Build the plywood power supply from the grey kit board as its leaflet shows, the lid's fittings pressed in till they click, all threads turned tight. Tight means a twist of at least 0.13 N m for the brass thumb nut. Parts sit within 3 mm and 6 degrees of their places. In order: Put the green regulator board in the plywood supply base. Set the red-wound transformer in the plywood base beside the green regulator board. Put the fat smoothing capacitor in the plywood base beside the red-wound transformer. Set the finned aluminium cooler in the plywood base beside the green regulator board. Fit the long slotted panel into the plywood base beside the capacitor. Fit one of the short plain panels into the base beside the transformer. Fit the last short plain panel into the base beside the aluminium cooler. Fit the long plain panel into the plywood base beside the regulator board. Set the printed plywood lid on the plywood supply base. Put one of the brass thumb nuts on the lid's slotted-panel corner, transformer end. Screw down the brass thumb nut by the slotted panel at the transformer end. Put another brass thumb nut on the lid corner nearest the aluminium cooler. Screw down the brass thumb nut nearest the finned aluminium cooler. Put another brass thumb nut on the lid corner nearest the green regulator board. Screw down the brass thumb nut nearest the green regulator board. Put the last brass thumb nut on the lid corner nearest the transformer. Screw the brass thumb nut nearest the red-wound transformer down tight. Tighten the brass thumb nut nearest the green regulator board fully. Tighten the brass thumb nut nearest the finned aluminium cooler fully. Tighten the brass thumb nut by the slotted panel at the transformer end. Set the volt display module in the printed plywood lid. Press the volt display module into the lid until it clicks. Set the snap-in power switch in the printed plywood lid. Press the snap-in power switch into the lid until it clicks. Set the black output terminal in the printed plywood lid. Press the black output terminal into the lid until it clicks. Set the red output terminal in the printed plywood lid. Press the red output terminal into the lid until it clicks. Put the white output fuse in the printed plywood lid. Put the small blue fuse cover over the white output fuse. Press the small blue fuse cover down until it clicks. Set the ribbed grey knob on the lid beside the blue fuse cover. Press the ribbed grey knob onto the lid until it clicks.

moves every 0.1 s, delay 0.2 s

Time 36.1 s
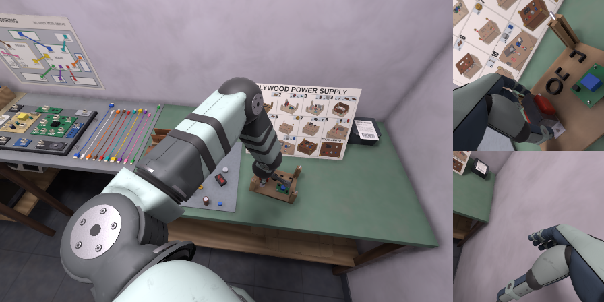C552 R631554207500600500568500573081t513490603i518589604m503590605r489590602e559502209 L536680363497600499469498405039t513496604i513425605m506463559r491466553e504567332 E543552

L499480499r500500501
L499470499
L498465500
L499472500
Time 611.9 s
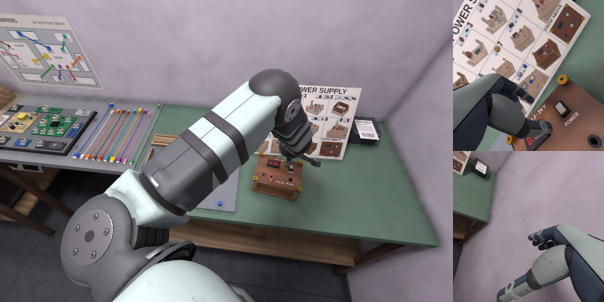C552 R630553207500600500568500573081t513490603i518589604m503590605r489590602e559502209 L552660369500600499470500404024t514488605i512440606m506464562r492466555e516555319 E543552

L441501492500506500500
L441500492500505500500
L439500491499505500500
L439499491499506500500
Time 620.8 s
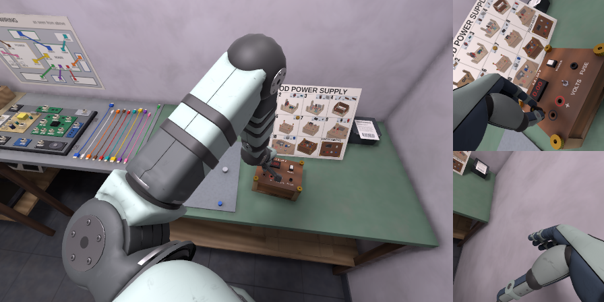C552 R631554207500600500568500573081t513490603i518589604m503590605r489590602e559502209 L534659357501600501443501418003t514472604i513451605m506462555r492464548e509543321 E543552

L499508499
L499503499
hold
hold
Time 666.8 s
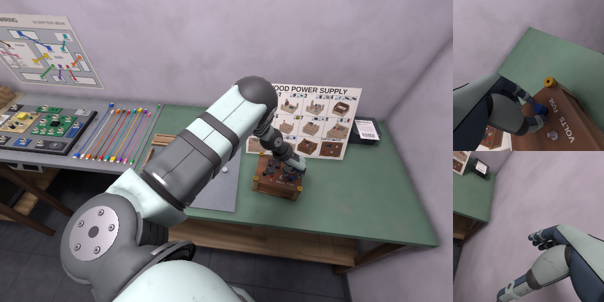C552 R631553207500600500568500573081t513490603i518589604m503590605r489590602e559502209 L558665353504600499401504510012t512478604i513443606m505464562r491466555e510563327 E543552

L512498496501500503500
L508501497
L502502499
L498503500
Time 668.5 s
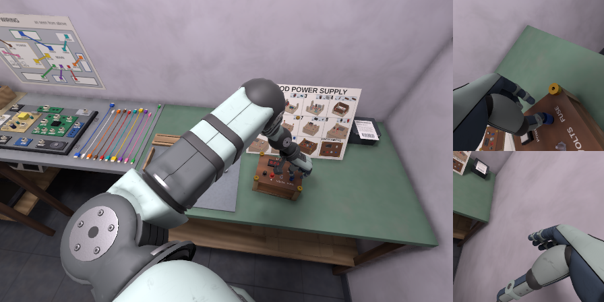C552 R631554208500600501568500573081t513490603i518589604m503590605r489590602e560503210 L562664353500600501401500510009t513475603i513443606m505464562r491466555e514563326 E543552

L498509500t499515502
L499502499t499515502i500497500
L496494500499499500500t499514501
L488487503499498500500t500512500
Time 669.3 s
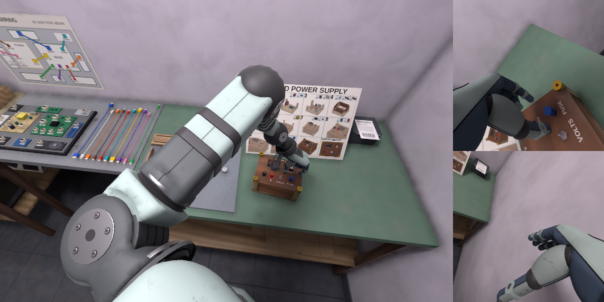C552 R630553207500600500568500573081t513490603i518589604m503590605r489590602e559502208 L556659353499600500400499505026t512490605i513438606m505464562r491466555e511557324 E543552

L445501519500488500500
L442502519500487500500
L440501520500487500500
L440500519500487500500e471501515
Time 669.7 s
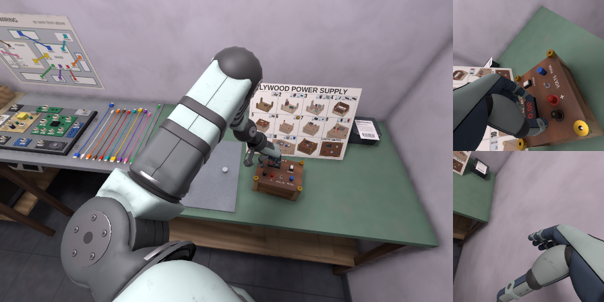C552 R631553207500600500568500573081t513490603i518589604m503590605r489590602e559502209 L533659361500600500401500487019t513483604i513438606m505464562r491466555e502552330 E543552

L441500519500487500500
L443501518500487500500
L453501515500489500500
L470501509500493501500
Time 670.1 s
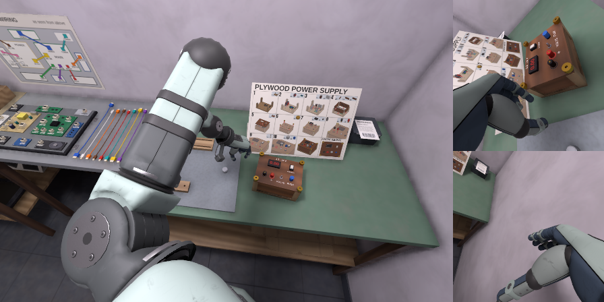C552 R631553207500600500568500573081t513490603i518589604m503590605r489590602e559502209 L508659369500600500405500468019t512483604i513438606m505464562r491466555e489551337 E543552

L486500504500497501500
L495499501
hold
hold
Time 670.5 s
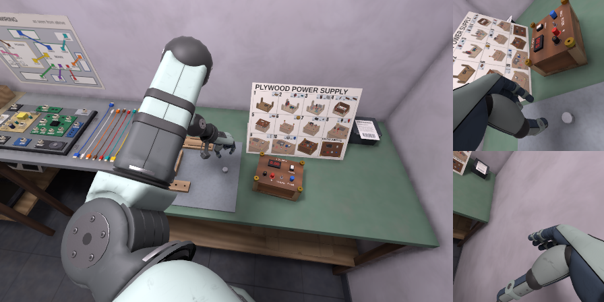C552 R631553207500600500568500573081t513490603i518589604m503590605r489590602e560502208 L497659372499600500409499459019t512483604i513438606m505464562r491466555e481552339 E543552

hold
hold
hold
L501499498
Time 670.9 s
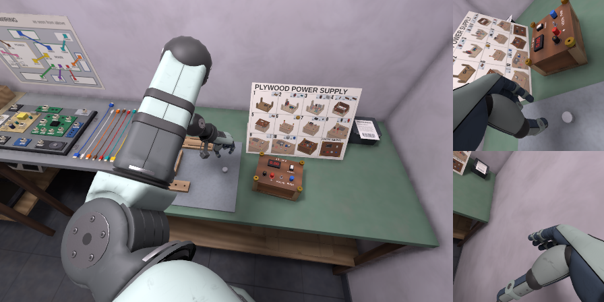C552 R631553207500600500568500573081t513490603i518589604m503590605r489590602e559502209 L496659372499600500409499459019t512483604i513438606m505464562r491466555e481552339 E543552

hold
hold
hold
L499504499
L499510499
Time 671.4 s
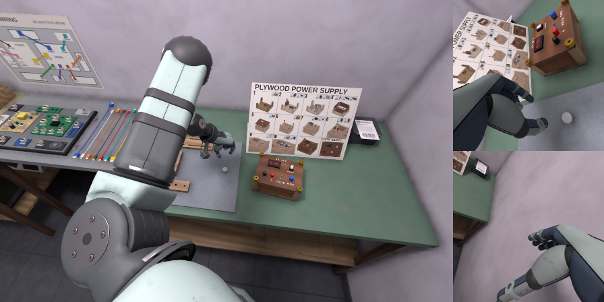C552 R631553207500600500568500573081t513490603i518589604m503590605r489590602e559502209 L497659372499600500409499459019t512483604i513438606m505464562r491466555e481552339 E543552

L499522499500500499500
L499533498
L499538497
L499535498
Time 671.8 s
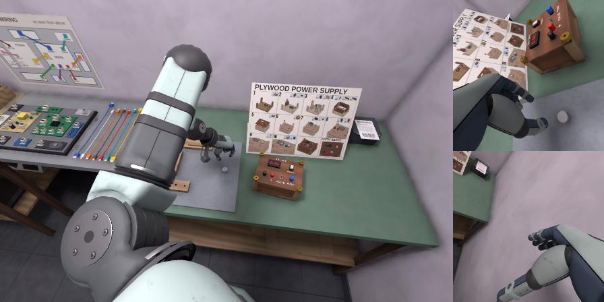C552 R631553207500600500568500573081t513490603i518589604m503590605r489590602e559502209 L497666372500600500409500460019t512483604i513438606m505464562r491466555e480556341 E543552

L499531498
L499526499
L500518499
L500510499
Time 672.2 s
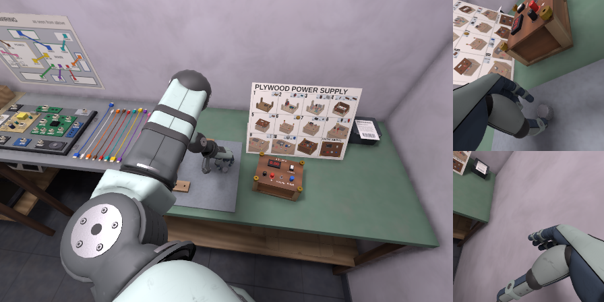C552 R631553207500600500568500573081t513490603i518589604m503590605r489590602e559502208 L496681371500600500408500460019t512483604i513438606m505464562r491466555e479570343 E543552

hold
L500500499
hold
hold
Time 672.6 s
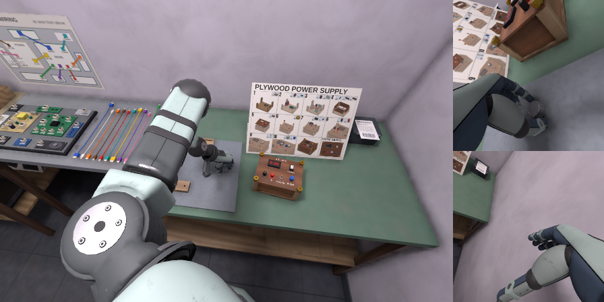C552 R631553207500600500568500573081t513490603i518589604m503590605r489590602e559502209 L496685372500600500409500460019t512483604i513438606m505464562r491466555e479575343 E543552

Lt500497500i500504500
Lt500496500i500506500
Lt500496500i500506500
Lt500496500i500506500
Lt500496500i500506500
Lt500496500i500506500
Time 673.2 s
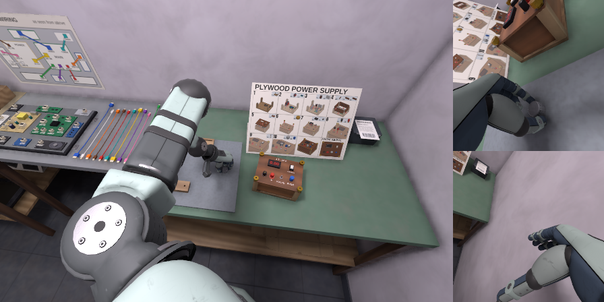C552 R631553207500600500568500573081t513490603i518589604m503590605r489590602e559502209 L496685372500600500409500460013t513479604i513444606m505464562r491466555e479575343 E543552

Lt500498500i500503500
Lt501495499i501507498
Lt501490497i502512496m500500498r500500498
Lt501485495i502515494m500500497
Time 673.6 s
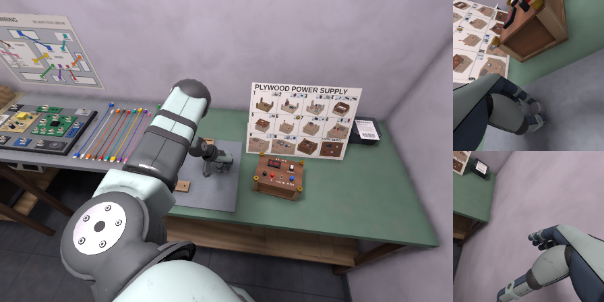C552 R631553207500600500568500573081t513490603i518589604m503590605r489590602e559502209 L496685372500600500408500460010t513478605i513447606m505464562r491466555e479575343 E543552

L499498499r500500497
L499497499t501484496i502515495m500500497
L500492499r500500498
L500485499m500500497r500500498
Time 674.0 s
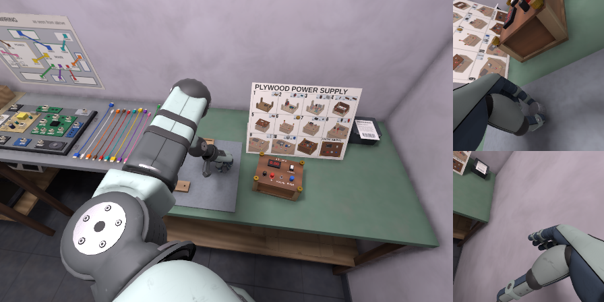C552 R631553207500600500568500573081t513490603i518589604m503590605r489590602e559502209 L496684372500600500408500460008t512477604i513449605m505463559r491466553e479575343 E543552

L500473499
L499459499i503515494m500500497r500500498
L504453497
L513455494500499500500m500500498r500499498
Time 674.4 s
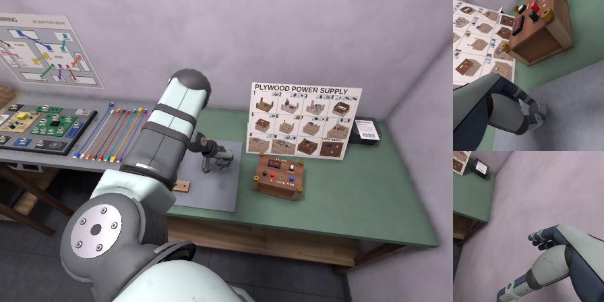C552 R631553207500600500568500573081t513490603i518589604m503590605r489590602e559502208 L496676372500600500409500460008t512476605i513449606m505463557r491466551e479569343 E543552

L526467489500497500500
L539483485500496500500m500499498r500499498
L550494481500495500500
L556498480500494500500
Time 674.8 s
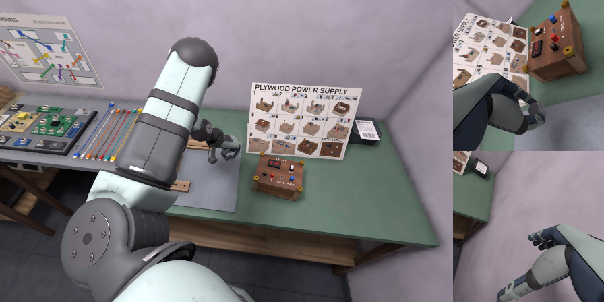C552 R631553207500600500568500573081t513490603i518589604m503590605r489590602e560502209 L504660369500600500410500457008t512476605i514449606m505463554r491465549e484552339 E543552

L557499479500494500500
L557499478500494500500
L554499479501495500500
L549498481501495500500t503485496r500499499
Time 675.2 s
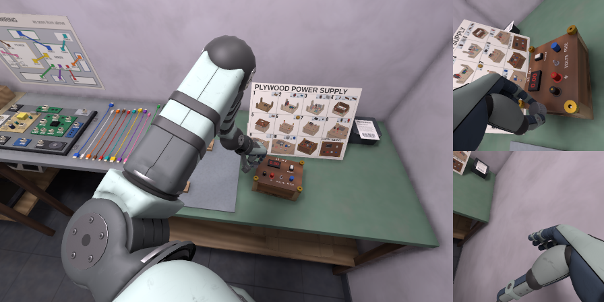C552 R631553207500600500568500573081t513490603i518589604m503590605r489590602e559502209 L528660361500600500414500449008t512476605i514449606m505462553r491465547e499548330 E543552

L537499486500496500500
L523499492500497500500
L510500496
hold
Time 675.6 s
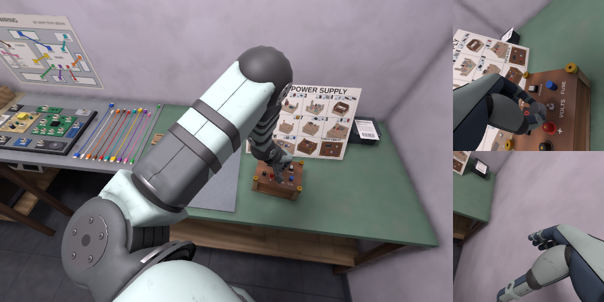C552 R631553207500600500568500573081t513490603i518589604m503590605r489590602e559502209 L547659355500600500417500444008t513477605i514449606m505462553r491464547e511547321 E543552

hold
hold
hold
hold
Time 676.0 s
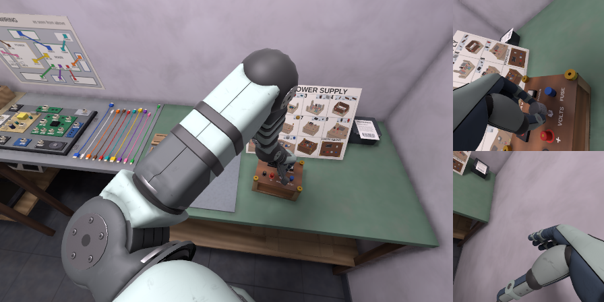C552 R631553207500600500568500573081t513490603i518589604m503590605r489590602e559502209 L549659354500600500418500443008t513477605i514449605m505462553r491464547e513547319 E543552

hold
L498499500
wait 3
L500503501
L500506502501500499500
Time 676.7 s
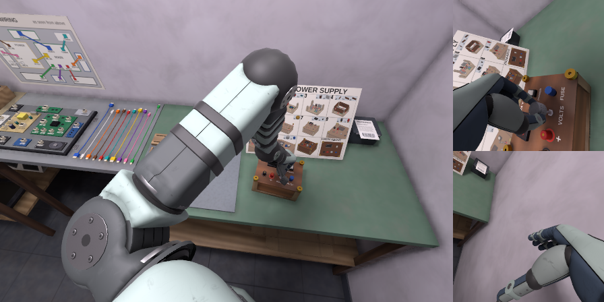C552 R631553207500600500568500573081t513490603i518589604m503590605r489590602e559502209 L548659354500600500418500443008t513477605i514449605m505462553r491464547e513547319 E543552

L500509501
L500509501501499499500
hold
L499501500
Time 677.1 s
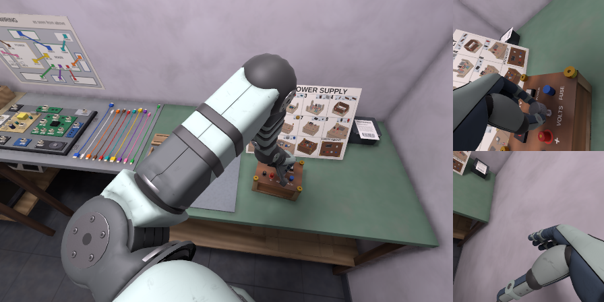C552 R631553207500600500568500573081t513490603i518589604m503590605r489590602e559502209 L549662355501600501418501443008t513477605i514449605m505462553r491464547e513549320 E543552

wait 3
L499500499
L499500499501501500500
L499502499
L499504499t503485495i501514495
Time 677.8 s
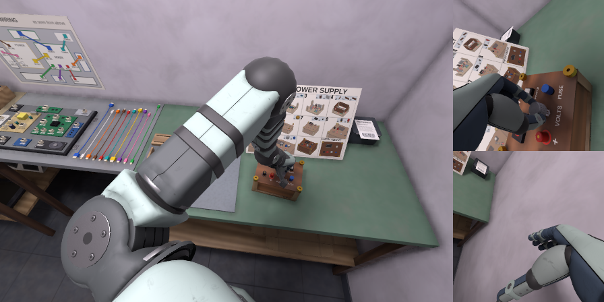C552 R631553207500600500568500573081t513490603i518589604m503590605r489590602e559502209 L549663355501600502418502443008t513477605i514449605m505462553r491464547e514551320 E543552

L499505499
L499504500
L499504500
L499504499
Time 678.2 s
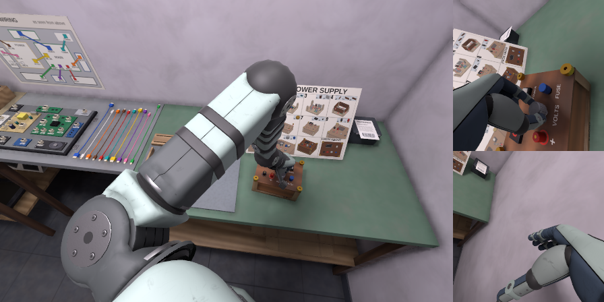C552 R631553207500600500568500573081t513490603i518589604m503590605r489590602e559502209 L549665355501600503418502443008t514476604i513449605m505462553r491464547e514552321 E543552

L499503499
hold
hold
Lt500492498i501507498
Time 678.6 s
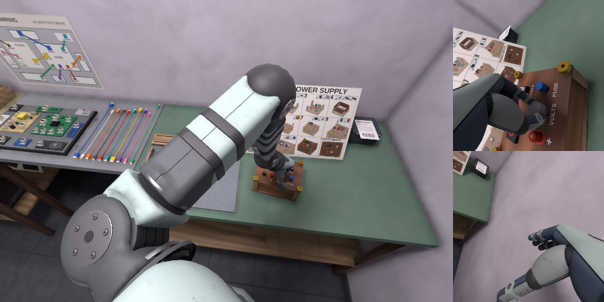C552 R631553207500600500568500573081t513490603i518589604m503590605r489590602e559502209 L549667355501600503418502443008t515476604i513449606m505462553r491464547e515554321 E543552

Lt500501500i500501500
Li500499500
hold
Lt501500500i500499500
Lt501501500i500499500
Lt500505500i499495500
Lt499506500i500493499m500500503r500501504
Lt498504500m500500504
Lt498500500i500497500m500501507r500501504
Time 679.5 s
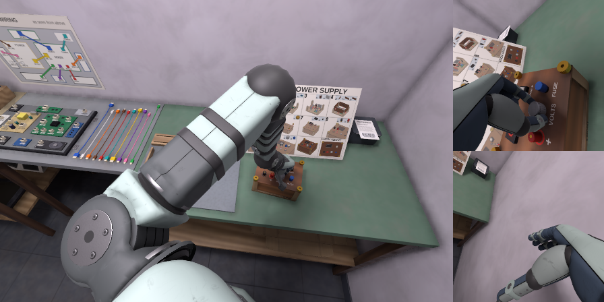C552 R631553207500600500568500573081t513490603i518589604m503590605r489590602e559502209 L549667355501600503418502443015t515481604i512445606m505462553r491464547e515554321 E543552

L499497500t499498500m500501506r500501505
L499493500
L499489500m500500503r500501504
L500487501
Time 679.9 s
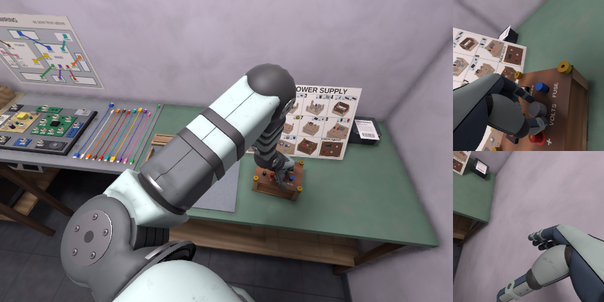C552 R631553207500600500568500573081t513490603i518589604m503590605r489590602e559502209 L549666355501600503418503443018t513482604i512440606m505464560r491465552e514554321 E543552

L504488503499500501500
L510493506498500501500
L511498507498500501500
L507502505
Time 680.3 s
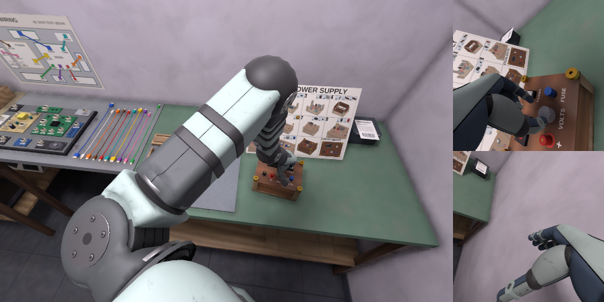C552 R631553207500600500568500573081t513490603i518589604m503590605r489590602e559502209 L551661356500600502418501443017t513481604i512440606m505463562r491466555e514550320 E543552

L502503502
L499503500
L498504499
L497506498
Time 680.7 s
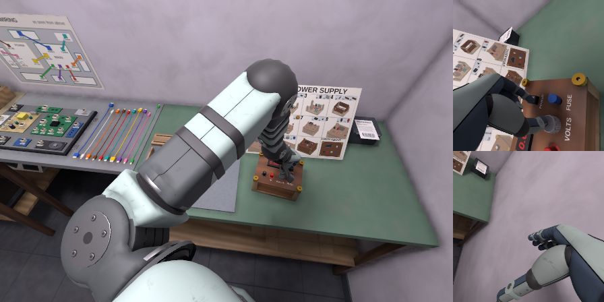C552 R631553207500600500568500573081t513490603i518589604m503590605r489590602e559502209 L553662358500600500418500443017t513481604i512440606m505463562r491466555e514551320 E543552

L496507498
L495510497499500500500
L495513498
L495515498t500501501
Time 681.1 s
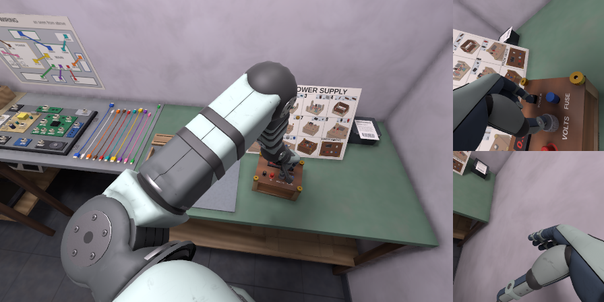C552 R631553207500600501568500573081t513490603i518589604m503590605r489590602e559503209 L553663358500600501418501443016t513480604i512440606m505463562r491466555e515553321 E543552

Lt500502501
hold
Lt500504502
hold
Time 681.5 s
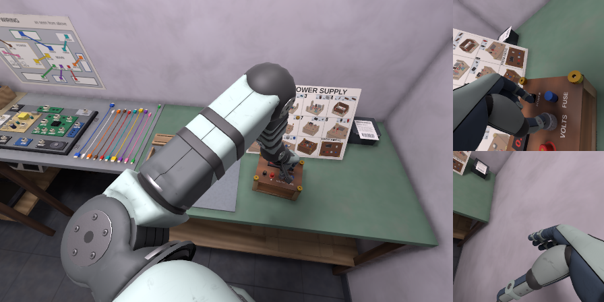C552 R631554208500600501568500573081t513490603i518589604m503590605r489590602e560503211 L553664358500600500418500443014t512479603i512440606m505463562r491466555e515554322 E543552

L496514498t500505502
L496513499
L497510499
L499503500t500506502
L500494501
L500486501
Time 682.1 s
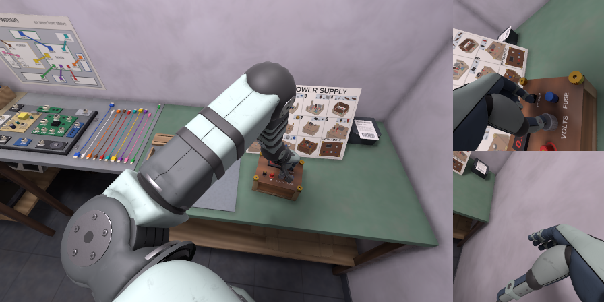C552 R631553208500600501568500573081t513490603i518589604m503590605r489590602e560503210 L553663358500600500418499443015t512480604i512440606m505463562r491466555e515553322 E543552

L499482500t500501500
L498487498t500497499
hold
L499498500
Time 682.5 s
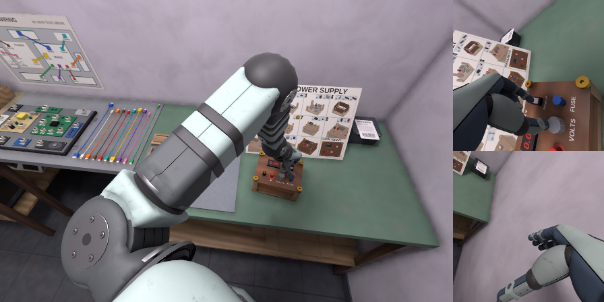C552 R630553207500600500568500573081t513490603i518589604m503590605r489590602e559502208 L553659358500600500418500443020t512484606i512440606m505463562r491466555e513549319 E543552

Lt500499499
hold
hold
L499496499t500501500i500499500
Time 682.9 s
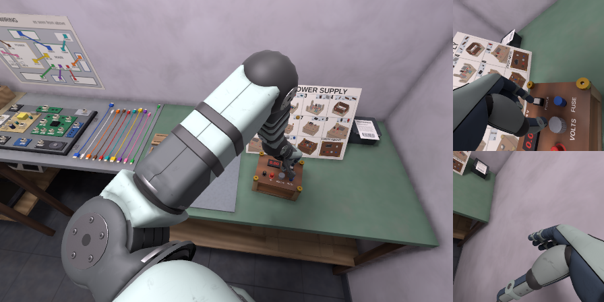C552 R631553207500600500568500573081t513490603i518589604m503590605r489590602e559502209 L553658358500600500418500443017t512481605i512440606m505463562r491466555e513548319 E543552

L499491498t500505500i500496500e502495495
L497482495t500508500i500492500
L494473491t500509500i500492500
L491467483t500506500
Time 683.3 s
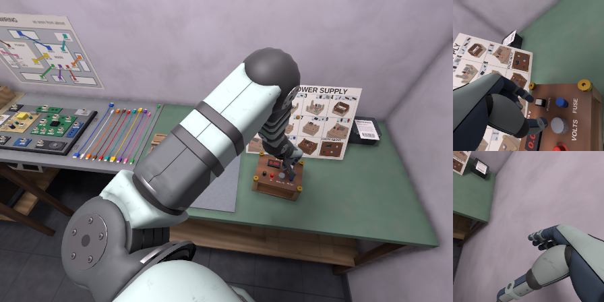C552 R631553207500600500568500573081t513490603i518589604m503590605r489590602e559502209 L554655357500600500417500444020t512483604i513438606m505463562r491466555e514546318 E543552

L488466476
L486468475
L487473478
L492481484
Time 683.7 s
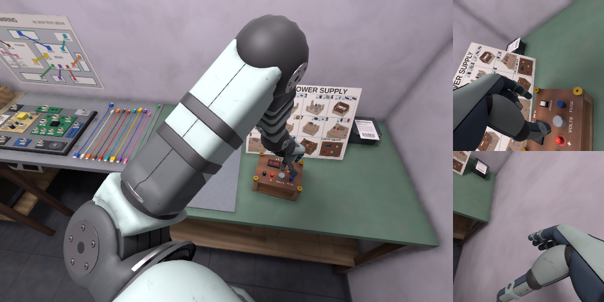C552 R631553207500600500568500573081t513490603i518589604m503590605r489590602e559502209 L550642350500600500418500443030t512490604i513431606m505463562r491466555e511534311 E543552

L496490492
L498497498
hold
L498500500
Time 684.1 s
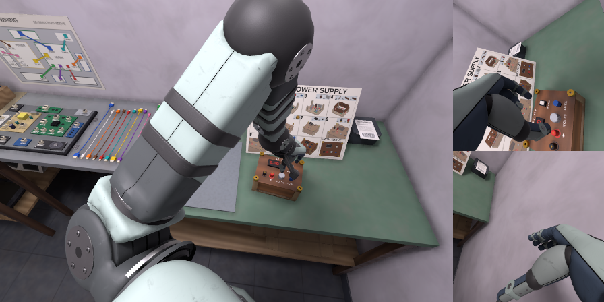C552 R631553207500600500568500573081t513490603i518589604m503590605r489590602e559502209 L548635344500600500418500443031t512491604i513431606m505463562r491466555e509526305 E543552

hold
hold
hold
hold
